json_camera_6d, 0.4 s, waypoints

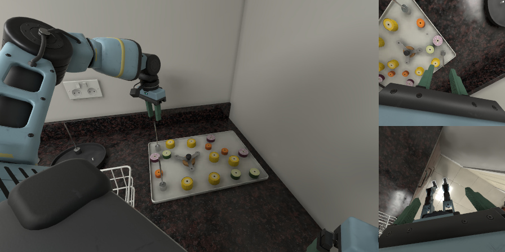R 247 245 252, 1 82 57, 82 32 -47, 110. L -145 -44 704, 1 83 56, -77 -35 53, 38. Base. Head 35 34. Camera 554, 0 -83 -56
{"right": {"position": [0.247, 0.245, 0.252], "rotation": [0.572, -0.475, 0.669, 0.820, 0.322, -0.473], "gripper": 0.110}, "left": {"position": [-0.145, -0.044, 0.704], "rotation": [-0.639, 0.434, -0.635, -0.769, -0.352, 0.534], "gripper": 0.038}, "base": [0.000, 0.000, 0.000], "head": [0.609, 0.595]}

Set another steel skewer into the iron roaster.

{"right": {"position": [0.247, 0.245, 0.252], "rotation": [0.572, -0.475, 0.669, 0.820, 0.322, -0.473], "gripper": 0.110}, "left": {"position": [-0.146, -0.037, 0.708], "rotation": [-0.639, 0.434, -0.635, -0.769, -0.352, 0.534], "gripper": 0.038}, "base": [0.000, 0.000, 0.000], "head": [0.608, 0.595]}
